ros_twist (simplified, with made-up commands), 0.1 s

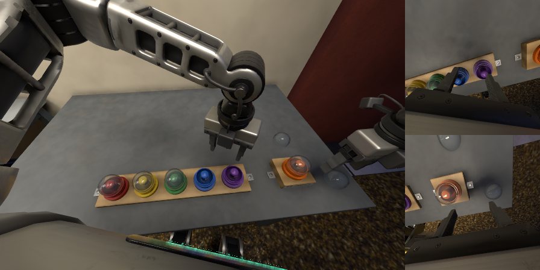R 329 -307 117, -1 1 -100, 28 -96 -1, 74. L 324 -14 116, 0 0 -100, -26 -96 0, 62. Base. Head 10 51. Camera 115 13 431, 62 11 -77, 18 -98 0

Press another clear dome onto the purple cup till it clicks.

right_twist: {linear: {x: 0.050, y: -0.148, z: -0.115}, angular: {x: -0.04, y: 0.00, z: -0.08}}
right_gripper: {position: 0.074}
left_twist: {linear: {x: 0.131, y: 0.167, z: 0.044}, angular: {x: 0.00, y: 0.00, z: 0.00}}
left_gripper: {position: 0.081}
cmd_vel: {linear: {x: 0.000, y: 0.000}, angular: {z: 0.00}}
head: {pan: 0.00, tilt: 0.00}
